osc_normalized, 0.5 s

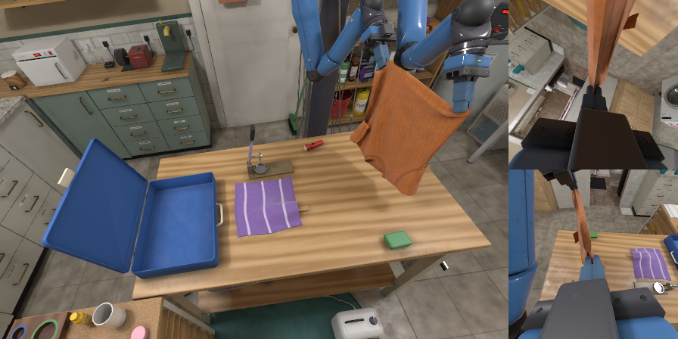R 435 -24 439, 83 -4 -56, 10 -97 21, 3. L 713 40 442, 64 -13 -76, -11 96 -26, 3. Base. Camera 1151 -527 837, -66 3 -75, 14 99 -8

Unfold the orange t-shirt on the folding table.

[-0.112, 0.157, 0.028, 0.290, -0.032, -0.157, 0.98, -0.074, -0.194, 0.028, 0.149, -0.052, -0.262, 0.97, 0.000, 0.000, 0.000]
